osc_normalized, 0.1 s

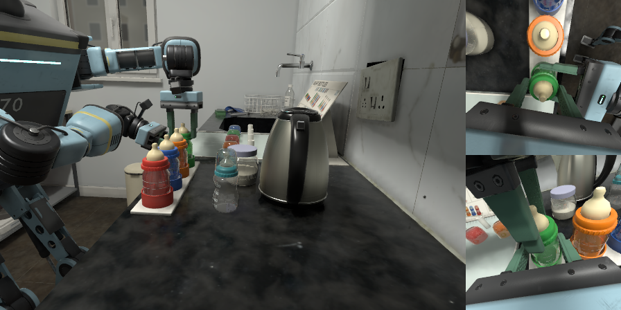R 496 157 66, 92 19 -35, 20 -98 0, 55. L 499 157 107, 2 -1 -100, -100 -5 -1, 56. Base. Camera 856 -582 276, -25 93 -27, 96 27 3

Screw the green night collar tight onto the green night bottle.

[0.000, 0.000, 0.000, 0.000, 0.000, 0.000, 0.18, 0.003, -0.001, 0.003, 0.007, -0.001, -0.314, 0.16, 0.000, 0.000, 0.000]
